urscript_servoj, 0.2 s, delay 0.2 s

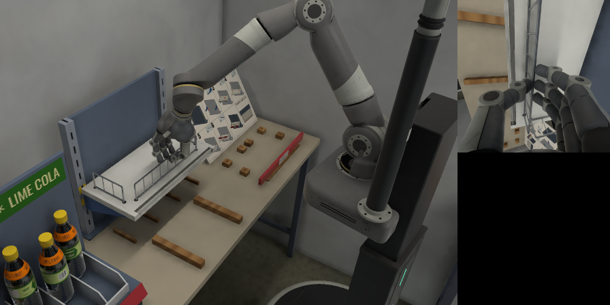R joints -4 30 38 106 -53 47 42, 575 306 281, 29 5 -96, 94 18 30, 0, tips 0 -14 176, 30 11 178, 0 10 178, -30 9 178. Torso joints 835. Base. Camera -325 1100 1159, 51 -63 -59, -76 -65 3
servoj([-0.0706, 0.5254, 0.6551, 1.8463, -0.9275, 0.8203, 0.7344])
rq_move(255)
set_thumb([0.000, -0.014, 0.176])
set_index([0.030, 0.011, 0.178])
set_middle([0.000, 0.010, 0.178])
set_ring([-0.030, 0.009, 0.178])
set_torso([0.835])
set_base([0.000, 0.000, 0.0000])

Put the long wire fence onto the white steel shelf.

servoj([-0.0698, 0.5247, 0.6557, 1.8467, -0.9265, 0.8201, 0.7340])
rq_move(230)
set_thumb([0.000, -0.024, 0.176])
set_index([0.030, 0.020, 0.178])
set_middle([0.000, 0.020, 0.178])
set_ring([-0.030, 0.019, 0.178])
set_base([0.000, 0.000, -0.0001])
